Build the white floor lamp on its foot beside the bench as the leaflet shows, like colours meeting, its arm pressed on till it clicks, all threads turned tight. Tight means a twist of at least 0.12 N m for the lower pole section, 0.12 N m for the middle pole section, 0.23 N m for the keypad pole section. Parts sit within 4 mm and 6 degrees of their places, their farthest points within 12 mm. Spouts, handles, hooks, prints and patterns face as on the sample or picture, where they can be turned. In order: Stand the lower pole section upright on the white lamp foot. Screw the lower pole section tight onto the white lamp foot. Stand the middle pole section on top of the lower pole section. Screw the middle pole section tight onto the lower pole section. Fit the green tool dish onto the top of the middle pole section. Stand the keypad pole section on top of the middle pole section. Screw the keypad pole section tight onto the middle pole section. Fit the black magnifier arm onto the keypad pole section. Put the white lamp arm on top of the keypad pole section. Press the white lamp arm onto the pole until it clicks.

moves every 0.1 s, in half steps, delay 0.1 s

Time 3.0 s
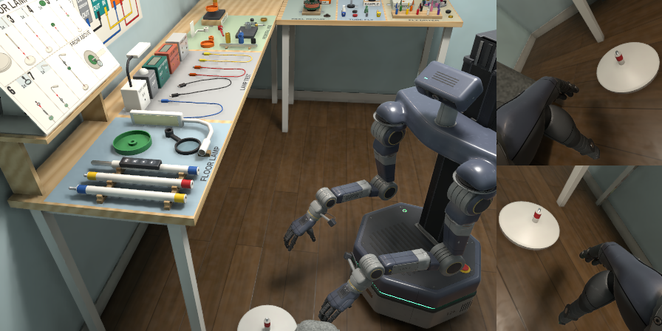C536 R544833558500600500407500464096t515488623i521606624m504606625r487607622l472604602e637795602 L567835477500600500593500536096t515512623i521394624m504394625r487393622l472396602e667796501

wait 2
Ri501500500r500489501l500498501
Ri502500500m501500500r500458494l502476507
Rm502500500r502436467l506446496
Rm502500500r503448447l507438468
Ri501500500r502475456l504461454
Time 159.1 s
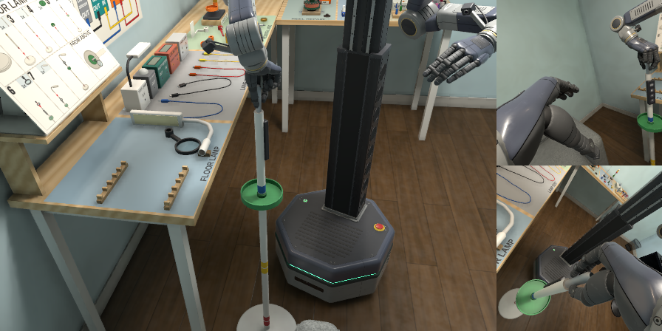C536 R504626496500600500534500594012t515531625i524557626m506561625r490541566l479539559e490564543 L611612488437577493553550568096t515512623i521394624m504394625r487393622l472396602e628604574

Rm500495500
Rm500495500
Rt500504499i499498499m500499499
R500500503500506500500t501510497i499495498m500498498r500500499
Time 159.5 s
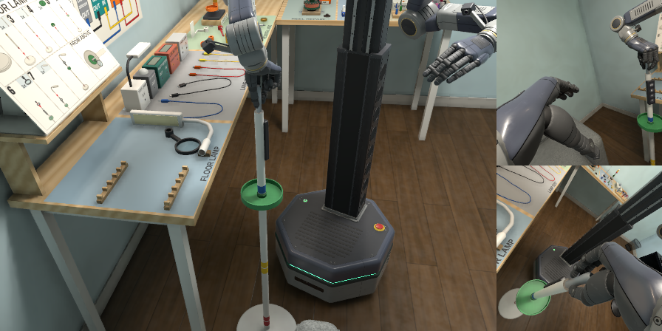C536 R504626496500600500534500594010t515531625i524556626m506556626r490541566l479539559e490564543 L611612488437577493553550568096t515512623i521394624m504394625r487393622l472396602e628605574

R500500503500530500500t501515496i499493498m500496497r500500497l500500497
R500500503500558500500m500494497
R500500503500580500500i498493498r500500497
R499500504498594499500t503512496r500500497l501501498e455536559
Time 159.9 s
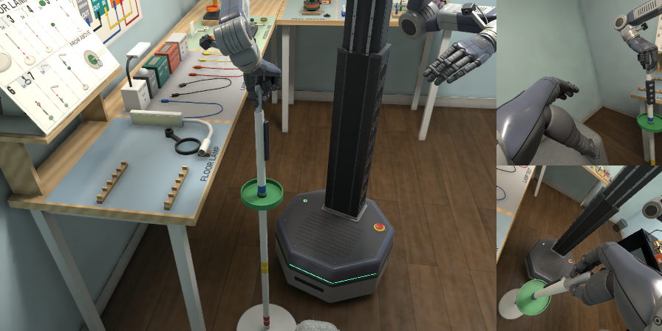C536 R504626496499600500561500579008t514533624i525555626m507557625r490540563l479539557e488566545 L611612488437577493553550568096t515512623i521394624m504394625r487393622l472396602e628605574

R499500504498602499500t503514496m499493497l501501498
R500500503500602500500t503515495i498492497r500500497l501501498
R500500503500602500500t503517495i498491497m499492496r500500497l500500498e474554590
R500500503500602500500l500500498
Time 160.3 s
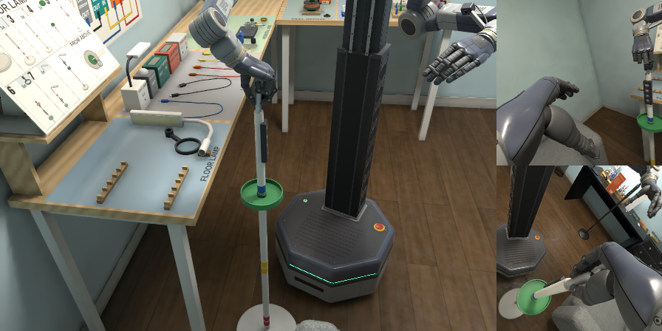C536 R504626496499600500599501514007t514533624i524555626m506557625r491540560l479540554e479576561 L611612488437577493553550568096t515512623i521394624m504394625r487393622l472396602e628604574

R500500503500602500500r499501497l500500498
R500500503500602500500
R503500503500602500500
R503500503500602500500r500501499l500501499e541554569
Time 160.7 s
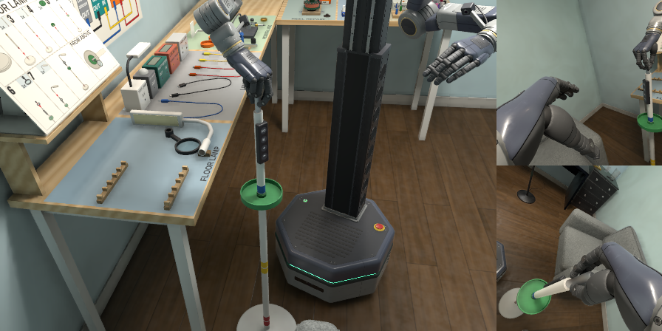C536 R503626496499600500580501440007t514534624i524555626m506557625r490541557l479540552e480589581 L611612488437577493553550568096t515512623i521394624m504394625r487393622l472396602e628604574

R502500501500602500500
R502500501500602500500
R502500501500602500500r500502499
R500500503500602500500
